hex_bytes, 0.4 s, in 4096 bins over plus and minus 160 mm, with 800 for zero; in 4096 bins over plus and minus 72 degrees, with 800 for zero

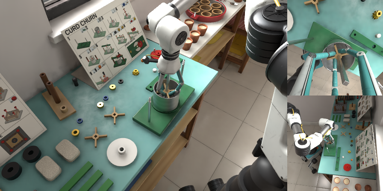R 86 663 577, -1 100 4, 62 -2 79, 15, tips 0 -4 199, 16 8 199, -18 9 199. Base. Camera 1556, 0 76 65, 100 0 0

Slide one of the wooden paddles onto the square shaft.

800800800800800800E038007BE80284981F8067B9820805800800800
